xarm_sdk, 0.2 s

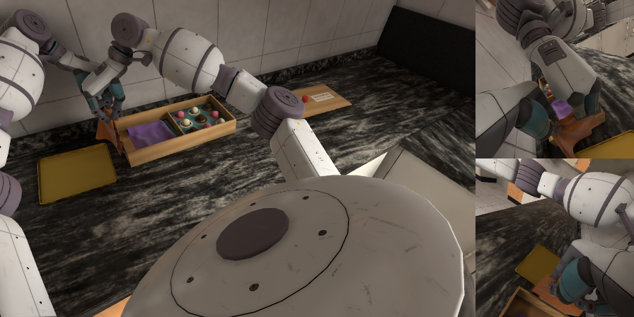R 847 68 166, -1 0 -100, -8 100 0, 0, tips 22 49 151, 25 69 153, 9 55 79. L 924 77 165, -13 -1 -99, -8 100 0, 0, tips 21 -50 154, 24 -70 155, 9 -56 78. Base. Camera 97 75 662, 61 -38 -70, -47 -88 7
right.set_servo_cartesian([847.2, 67.5, 166.0, 179.8, -0.3, -175.5])
right.set_gripper_position(0)
right.move_thumb(21.6, 48.6, 151.0)
right.move_index(24.8, 68.6, 152.7)
right.move_middle(8.9, 55.4, 78.6)
left.set_servo_cartesian([924.0, 76.5, 165.2, -179.9, -7.3, -175.5])
left.set_gripper_position(0)
left.move_thumb(21.3, -49.5, 153.6)
left.move_index(24.3, -69.5, 155.1)
left.move_middle(9.0, -56.0, 78.5)
base.move(0.0, 0.0, 0.0)

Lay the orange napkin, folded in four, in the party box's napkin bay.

right.set_servo_cartesian([849.0, 50.6, 160.7, 179.9, -0.4, -175.5])
right.move_thumb(22.8, 59.4, 147.0)
right.move_index(26.8, 59.0, 149.6)
right.move_middle(8.8, 55.6, 79.2)
left.set_servo_cartesian([925.7, 59.7, 159.1, -179.8, -7.3, -175.5])
left.move_thumb(23.1, -68.8, 146.6)
left.move_index(27.1, -51.2, 148.1)
left.move_middle(9.0, -55.1, 79.1)
base.move(-0.1, -0.2, 0.0)
